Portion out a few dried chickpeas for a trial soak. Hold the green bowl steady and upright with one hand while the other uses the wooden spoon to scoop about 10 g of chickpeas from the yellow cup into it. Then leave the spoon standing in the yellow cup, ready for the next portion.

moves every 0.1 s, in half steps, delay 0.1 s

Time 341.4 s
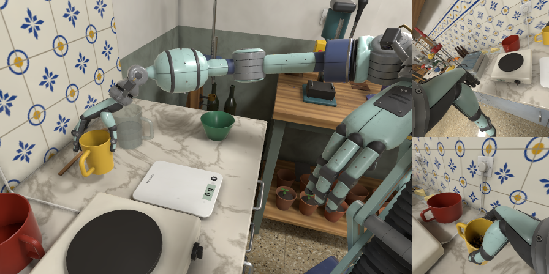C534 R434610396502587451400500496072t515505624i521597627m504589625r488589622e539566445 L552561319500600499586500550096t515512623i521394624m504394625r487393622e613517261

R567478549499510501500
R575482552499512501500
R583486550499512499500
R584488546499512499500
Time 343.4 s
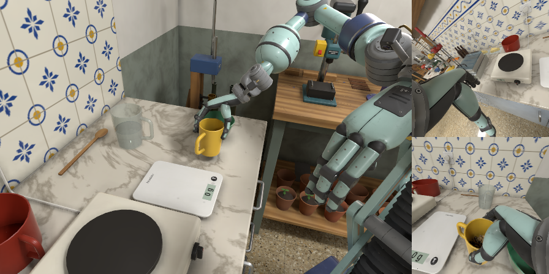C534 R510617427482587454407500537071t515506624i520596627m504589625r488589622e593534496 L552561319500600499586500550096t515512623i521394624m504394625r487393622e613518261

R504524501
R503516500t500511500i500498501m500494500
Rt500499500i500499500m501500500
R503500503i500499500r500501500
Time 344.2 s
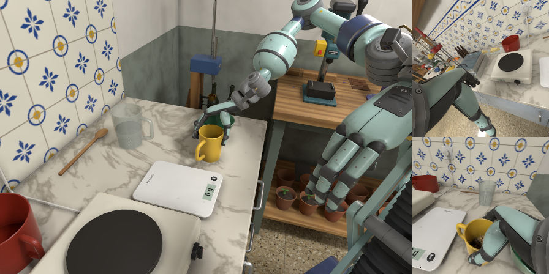C534 R511622427482587454407500537077t514503624i521599626m504591626r488590622e590536495 L552561319500600499586500550096t515512623i521394624m504394625r487393622e613518261

Rt501489500i500506499m500510500r500510500
Rt501485499i500507498m500511500r500512500
Rt501491499i500503499m500508500r500509500
hold
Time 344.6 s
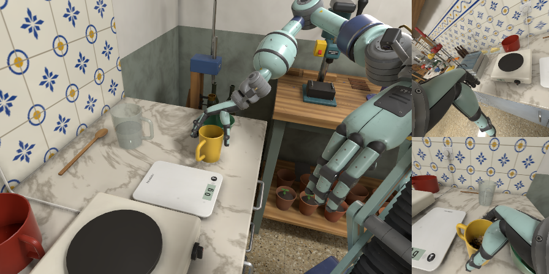C534 R511622427482587454407500537096t515489623i521605624m504602626r488602622e591536495 L552561319500600499586500550096t515512623i521394624m504394625r487393622e613518261

hold
Rt500501500
Ri501502499
hold
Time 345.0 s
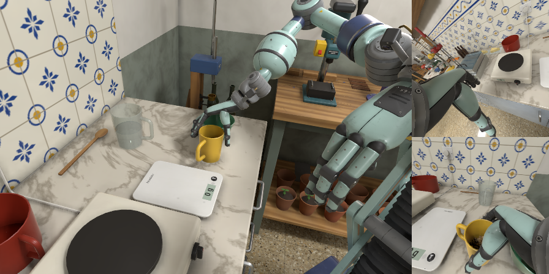C534 R511622427482587454407500537096t516489623i521604625m504604626r488605622e591536495 L552561319500600499586500550096t515512623i521394624m504394625r487393622e613518261

hold
Ri500504498
Ri500505498
R503502503i500506498
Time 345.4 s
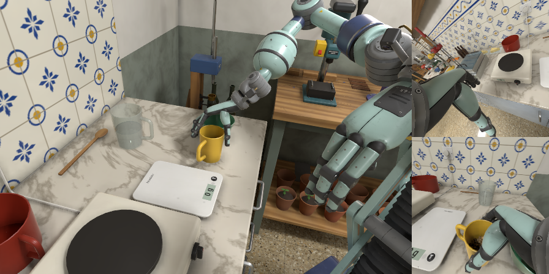C534 R511622427482587454407500537096t516490623i521603625m504604626r488605622e591536495 L552561319500600499586500550096t515512623i521394624m504394625r487393622e613518261

Ri500504498
Ri500502499
hold
hold
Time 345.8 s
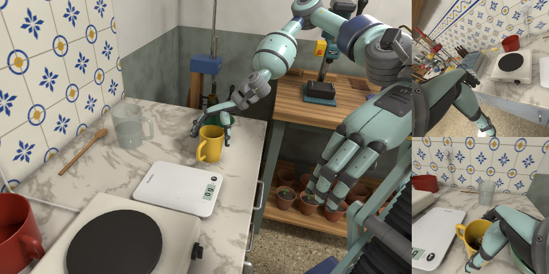C534 R511623428482587454407500537096t516490623i521606624m504604626r488605622e590536495 L552561319500600499586500550096t515512623i521394624m504394625r487393622e613518261

R507484510
R510468518
R513454527
R514444531
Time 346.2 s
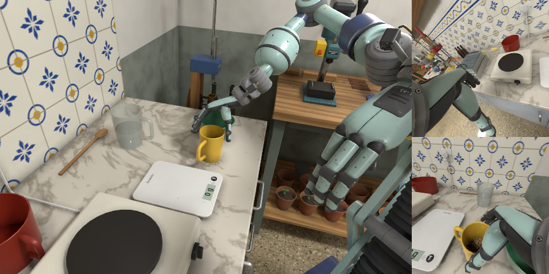C534 R511618430482587454407500537096t515490623i521606624m504604626r488605622e593534496 L552561319500600499586500550096t515512623i521394624m504394625r487393622e613518261

R513446532500498503500
R512452531501494504500t500506501i500493502m500499500r500499500
R507460530504488504500t500509501i500489502m500496500r500495500
R503470528506482506500t500511501i500488501m500493500r500492500
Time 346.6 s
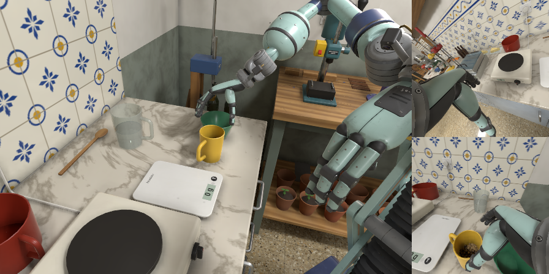C534 R513607436482587455406498534095t516493624i521602625m504604626r488604622e604525496 L552561319500600499586500550096t515512623i521394624m504394625r487393622e613518261

R500480528509476508500t499511500i500489500m500490500r500490500
R499486527510472510500t499511500i500490500m500490500r500490500
R497492525510470510500t500511500i500490500m500489500r500490500
R495494526509470511500t500511500i500490500m500489500r500490500
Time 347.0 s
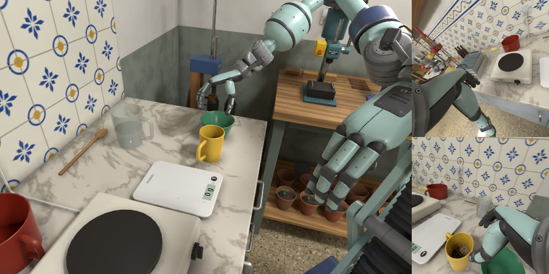C534 R513603442485589457402491515067t515507624i521587626m504592626r488592622e608518494 L552561319500600499586500550096t515512623i521394624m504394625r487393622e613518261

R493494524510468513500t500505500i500490500m500489500r500489500
R496492524511468511500t500503500i500495500m500490500r500489500
R496494524511470511500t500502500i500497500m500495500r500495500
R497496525510470513500t500503500m500496500r500497500
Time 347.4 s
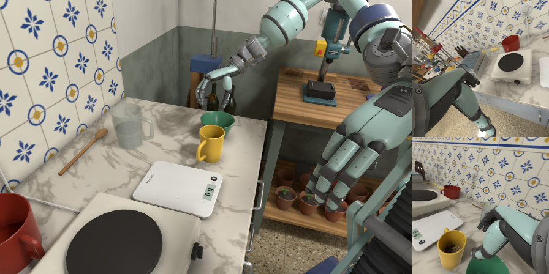C534 R511602447487591461402482490047t515515624i521577626m504578626r488578622e607515493 L552561319500600499586500550096t515512623i521394624m504394625r487393622e613518261

R505500530510470513500t500499500i500498500m500499500
R514506534510470513500t500505499i500495499m500497499
R523512539510472515500t500501500i500499500m500499500r500499500
R532518545510474518500t500501500i500501500
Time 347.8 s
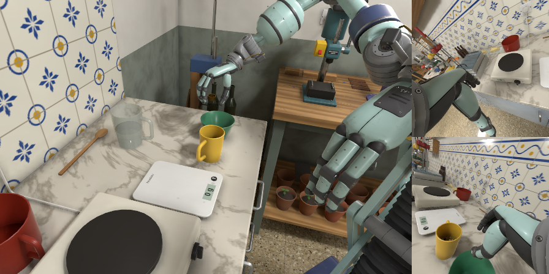C534 R512602454486593465409474467041t515518624i521573625m504575625r488577622e607516493 L552561319500600499586500550096t515512623i521394624m504394625r487393622e613518261

R541526549510474518500
R551534553512474520500
R556538557510476521500
R559540557509478523500
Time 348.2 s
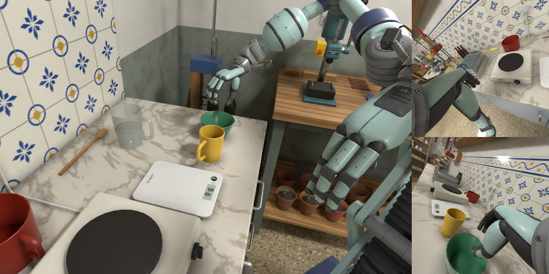C534 R521609465478592468423464448042t515518624i521575625m504575626r488576622e615524497 L552561319500600499586500550096t515512623i521394624m504394625r487393622e613518261

R553536549507480518500
R540526539506484514500
R523514522504492507500
hold
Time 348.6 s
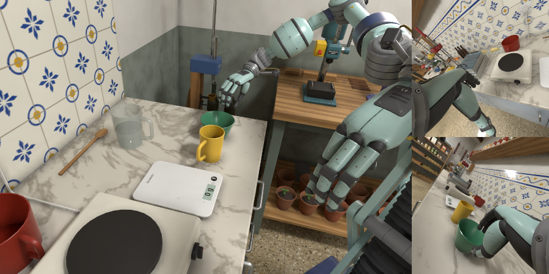C534 R530615474470590469436457436042t515518624i521575625m504575626r488576622e622532499 L552561319500600499586500550096t515512623i521394624m504394625r487393622e613518261

hold
hold
R501500501
hold
R500504500
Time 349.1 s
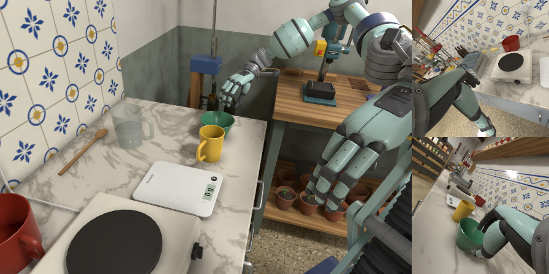C534 R531616474470591470436458436042t515518624i521575625m504575626r488576622e623532499 L552561319500600499586500550096t515512623i521394624m504394625r487393622e613518261

R497512497
R493522493
R491530489
R491534489
